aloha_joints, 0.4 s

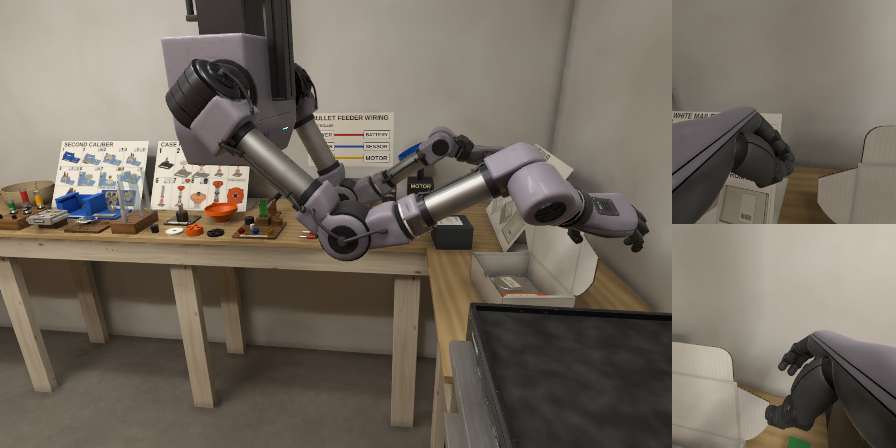R joints 42 -1 77 35 -63 4, 732 -126 249, 22 62 -76, 94 7 33, 52, tips 15 14 124, 23 80 126, 5 82 125, -14 83 122, -36 83 109. L joints 20 4 106 3 -58 41, 647 275 242, 56 -37 -74, -79 -51 -35, 0, tips 14 -42 123, 21 -52 125, 5 -52 125, -11 -50 122, -29 -52 109. Torso joints 633. Base. Camera 442 -911 535, -22 91 -35, 97 23 -2
[0.340, 0.074, 1.859, 0.050, -1.017, 0.710, 0.00, 0.014, -0.042, 0.123, 0.021, -0.052, 0.125, 0.005, -0.052, 0.125, -0.011, -0.050, 0.122, -0.029, -0.052, 0.109, 0.734, -0.019, 1.351, 0.619, -1.105, 0.063, 0.54, 0.015, 0.014, 0.124, 0.023, 0.080, 0.126, 0.005, 0.082, 0.125, -0.014, 0.083, 0.122, -0.036, 0.083, 0.109, 0.633, 0.000, 0.000, 0.000]

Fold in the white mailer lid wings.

[0.412, 0.078, 1.580, 0.101, -0.887, 1.028, 0.00, 0.015, -0.044, 0.123, 0.021, -0.049, 0.124, 0.005, -0.052, 0.126, -0.011, -0.050, 0.122, -0.029, -0.053, 0.109, 0.839, -0.056, 0.984, 0.466, -0.892, 0.415, 0.39, 0.015, 0.020, 0.124, 0.022, 0.070, 0.126, 0.005, 0.074, 0.125, -0.014, 0.075, 0.122, -0.034, 0.076, 0.109, 0.633, 0.000, 0.000, 0.000]
